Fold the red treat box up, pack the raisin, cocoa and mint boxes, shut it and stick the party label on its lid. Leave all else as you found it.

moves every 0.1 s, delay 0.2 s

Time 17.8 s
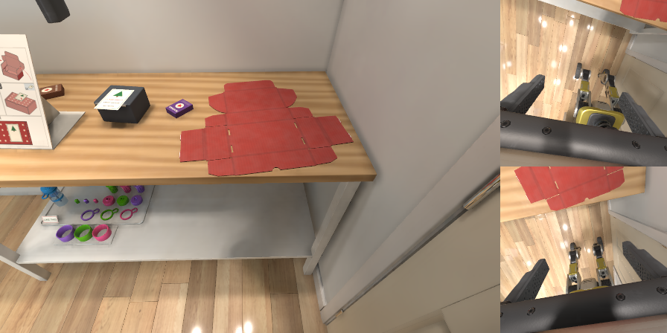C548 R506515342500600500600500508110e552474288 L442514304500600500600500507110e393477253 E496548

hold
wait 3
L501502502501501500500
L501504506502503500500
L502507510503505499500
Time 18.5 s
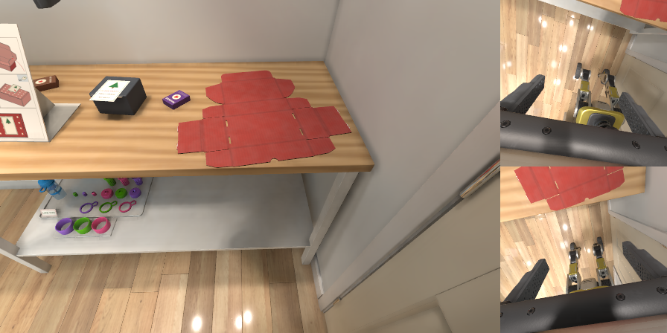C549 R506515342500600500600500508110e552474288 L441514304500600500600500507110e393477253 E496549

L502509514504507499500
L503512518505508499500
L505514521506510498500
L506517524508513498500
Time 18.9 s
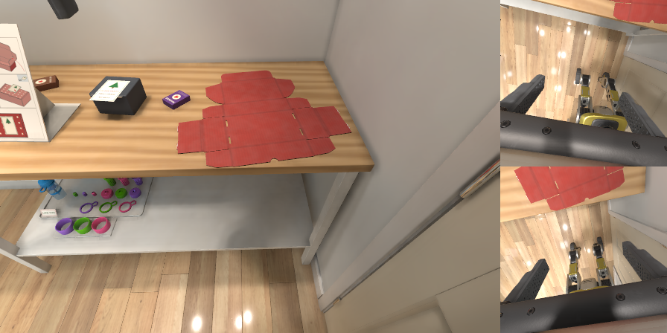C549 R506515342500600500600500508110e552474288 L442518310502600506600499497110e393479256 E496549

L506519528509515499500
L507521530510517499500
L510522532512519499500e495517516
L511523533514521499500e494520516
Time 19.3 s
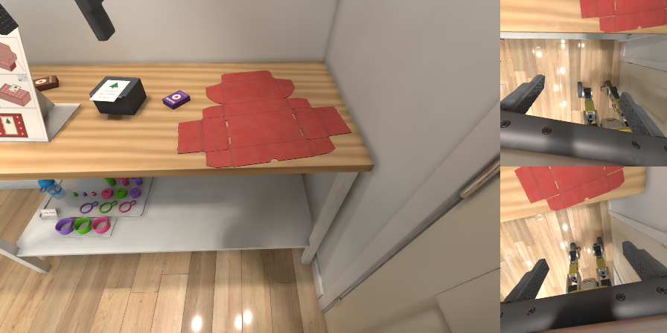C549 R506515342500600500600500508110e552474288 L445527322506598518597498475110e392483261 E496549

L513524534515523500500e495521515
L515525535517524500500e495523515
L517525534518526501500e494525515
L519524532520528502500e494527514
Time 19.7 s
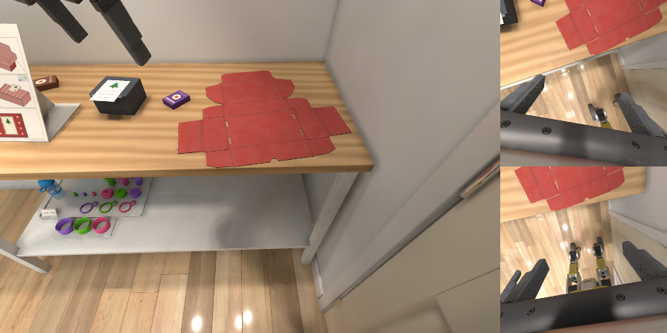C549 R506515342500600500600500508110e552474288 L451537337516592535583507444110e389492269 E496549

L521523530522529502500e494529512
L524521526524530503500e493532510
L526519522527531504500e494533509
L527516518530532505500e493535506
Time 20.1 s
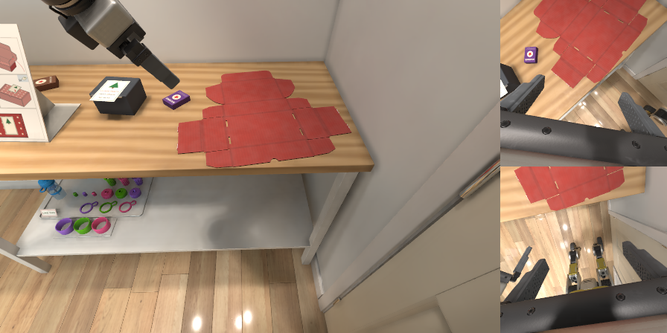C549 R506515342500600500600500508110e552474288 L458546349529581551557528422110e388502273 E496549

L528504516536532506500e494531503
L527486514541531508500e495526501
L526472508545529510500e497519500
L526467499547527511500
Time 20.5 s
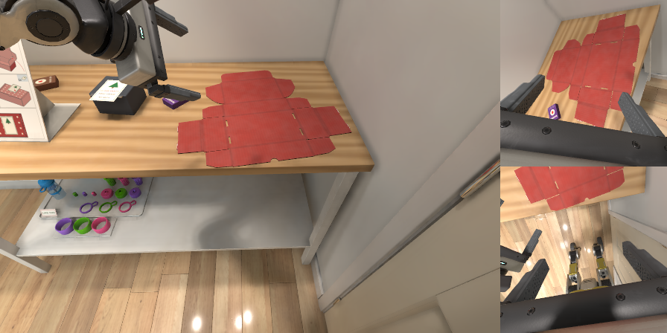C549 R506515342500600500600500508110e552474288 L470550357551556565514569429110e386515276 E496549

L528467489548527512500
L528470479549527513500
L526476468550527513500
L524482459551527513500
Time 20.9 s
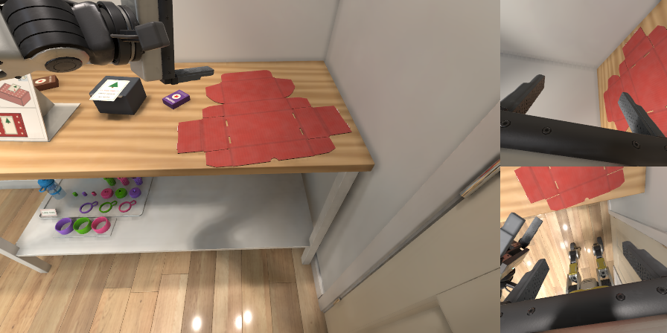C549 R506514342500600500600500508110e552474288 L482536355573519565481598494110e384522276 E496549

L522487453551527514500
L520489450551526515500
L516493449552525515500
L511501450551525516500
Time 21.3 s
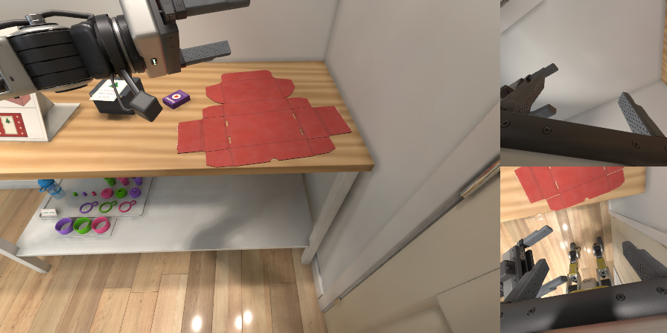C549 R506514342500600500600500508110e552474288 L492529337593497536475566571110e383528275 E496549

L505512453549525517500e500498501
L499521458547525517500
L493529465545525518500
L487534472543525519500e500497501
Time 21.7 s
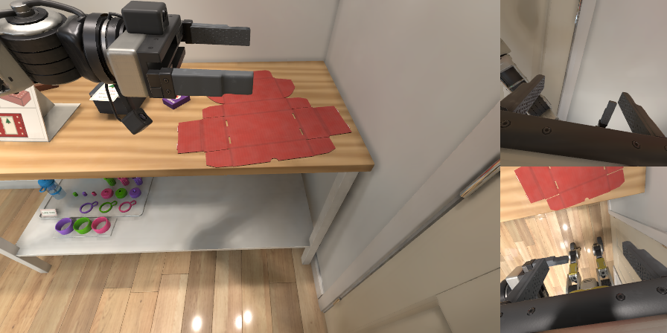C549 R506515342500600500600500508110e552474288 L496531315600508499502494600110e383528275 E496549

L481537479539525520500e502498502
L476539487536524520500e501496501
L471538495534523521500e501497501
L468534502531521521500e500496500
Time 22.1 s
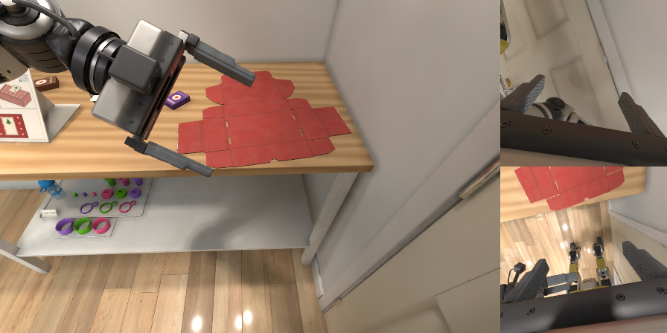C549 R506515342500600500600500508110e552474289 L490546304587544479545445570110e383527275 E496549

L465531507527520522500e501495501
L464526511524518522500e502497502
L464521515522516521500e501499501
L464516516519515520500e500497500
